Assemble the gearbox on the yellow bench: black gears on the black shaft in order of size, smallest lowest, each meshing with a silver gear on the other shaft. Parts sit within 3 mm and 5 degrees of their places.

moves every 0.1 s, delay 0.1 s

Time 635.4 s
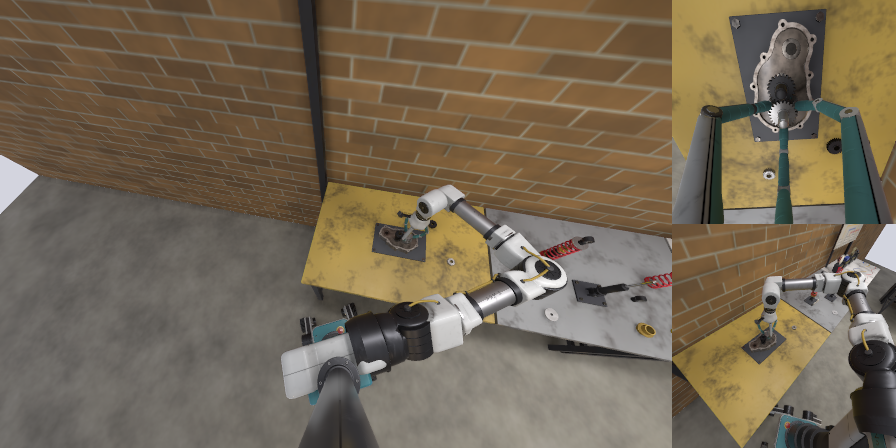C563 R586744361500600500571499570040t500473699i522513699m478513699e636653289

Ri503502500m496502500
Ri503502500m497502500
R500497498
R500491498t500500501
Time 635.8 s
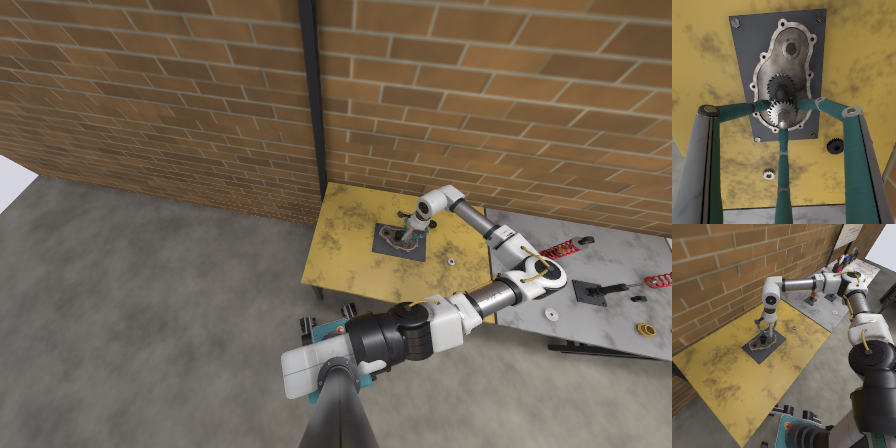C563 R586744361500600500571499570047t500470699i526515699m474515699e636653289

R500483498
R501470498
R506460495
R521464488500499500500t500499500
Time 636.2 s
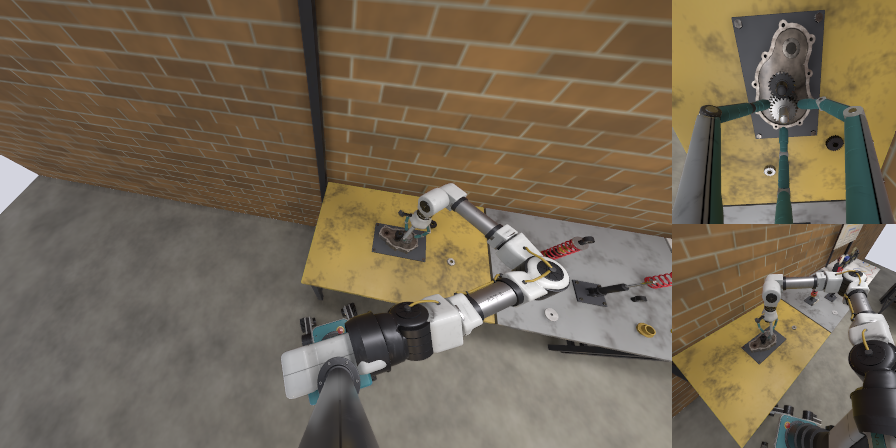C563 R586740360500600500571499570049t500470700i527515699m473515699e637652288

R538476479
R551493473e506458458
R557506470
R558515470500499500500
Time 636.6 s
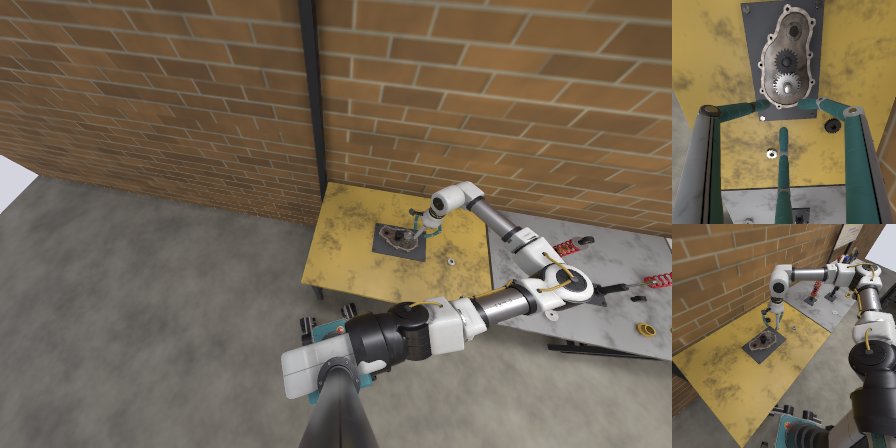C563 R596732355501600500571499571049t500469700i527515699m473515699e639641279

R558520470
R558522470500499500500
R558523470
R558524471
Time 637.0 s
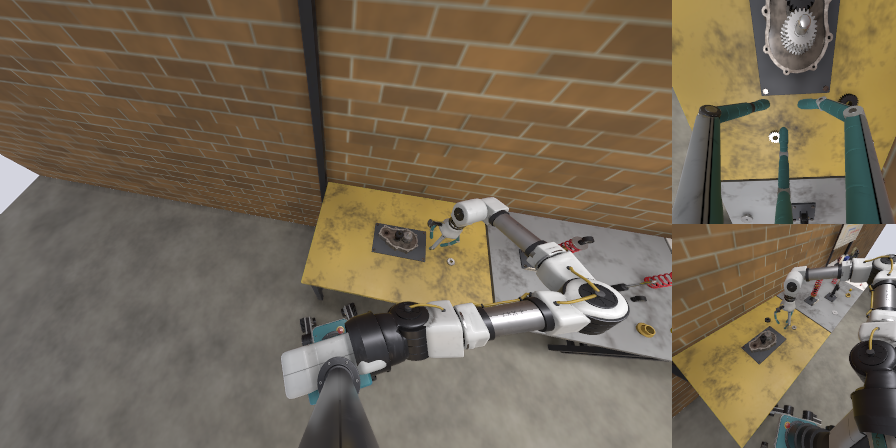C563 R615738347500600500570500572049t500469700i527515699m473515699e639631267

R556525471500499500500
R549528475
R539530479
R525526486
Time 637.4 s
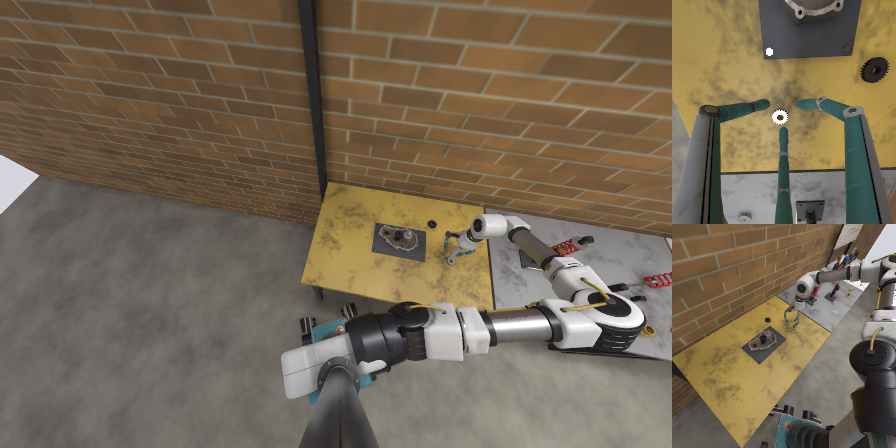C563 R633746338500600500569500572049t500469700i527515699m473515699e638627261

R513520492
R505512496
hold
R500502499
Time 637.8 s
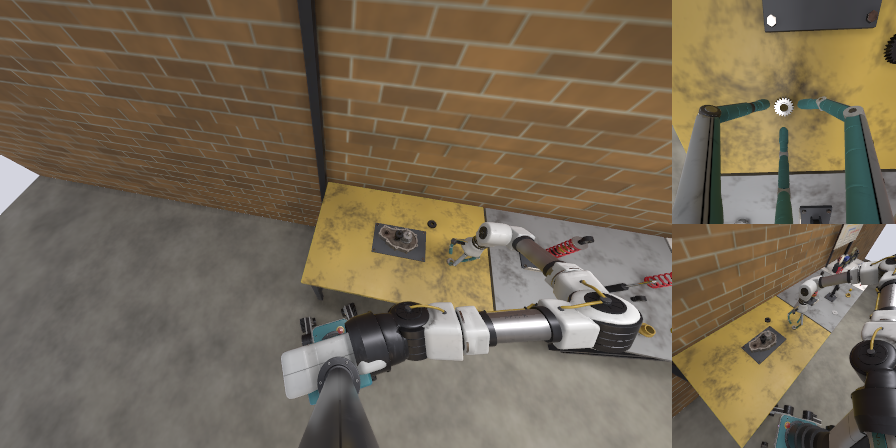C563 R639754335500600500569500572049t500469700i527515699m473515699e638629261

hold
hold
R499499499
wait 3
R499504499
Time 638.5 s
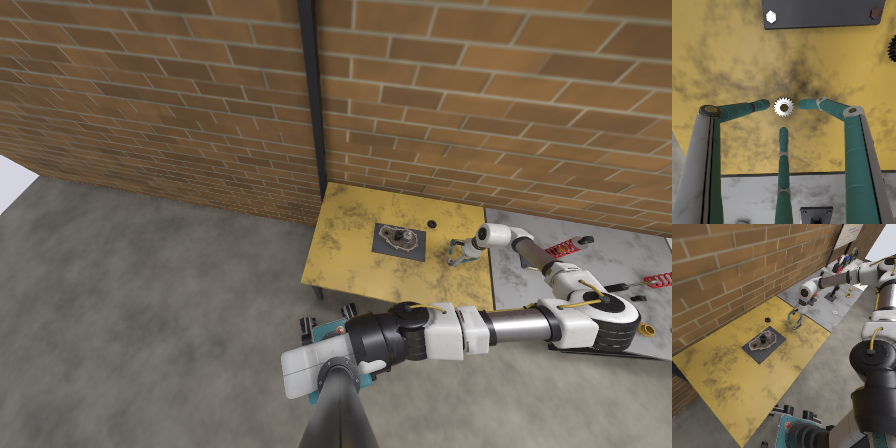C563 R639755335500600500569500572049t500469700i527515699m473515699e638629261

R499510499
R499516499
R499519500t500503500i498499500m502499500
R499518500t500506500i496498500m504498500
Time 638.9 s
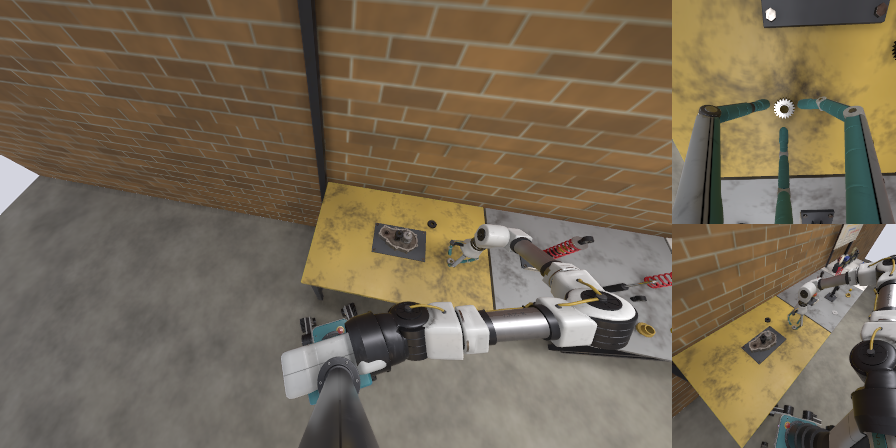C563 R639758335500600500569500572049t500469700i527515699m473515699e639630263

R499515499m504498500
R499509499t500506500i496498500m504498500
Rt500506500i496498500m504498500
Rt500506500i496498500m504498500
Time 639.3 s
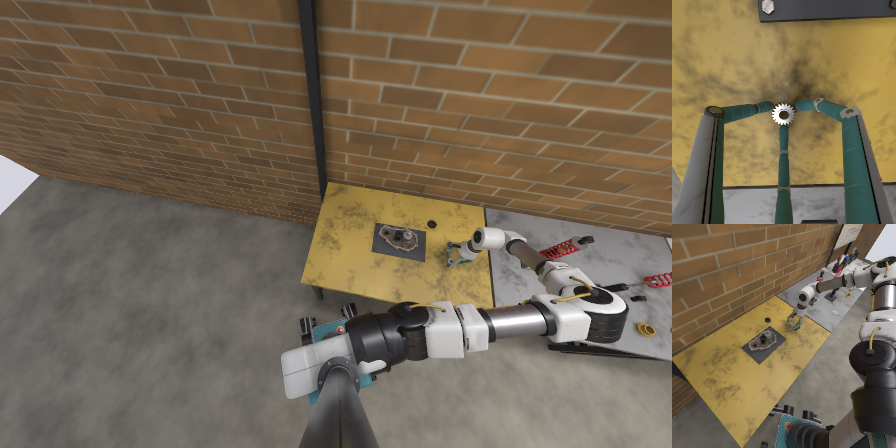C563 R639763335500600500569500572039t500475700i523513699m477513699e639632265

Rt500506500i496498500m504498500
Rt500501500i496498500m500499500
Rt500504499i496497499m504497499
Rt500508497i491494497m510494497
